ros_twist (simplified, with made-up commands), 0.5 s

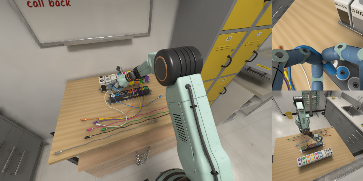R 631 175 148, 36 74 -57, 22 -66 -72, 2, tips 0 -2 132, 12 8 132, -10 5 131. Base. Camera 49 184 647, 68 -23 -70, -32 -95 0

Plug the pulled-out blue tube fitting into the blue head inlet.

twist: {linear: {x: 0.024, y: -0.003, z: -0.093}, angular: {x: 0.24, y: 0.16, z: -0.27}}
gripper: {position: 0.000}
thumb: {thumb_x: 0.000, thumb_y: -0.004, thumb_z: 0.003}
index: {index_x: 0.004, index_y: 0.002, index_z: 0.004}
middle: {middle_x: -0.005, middle_y: 0.002, middle_z: 0.004}
cmd_vel: {linear: {x: 0.000, y: 0.000}, angular: {z: 0.000}}
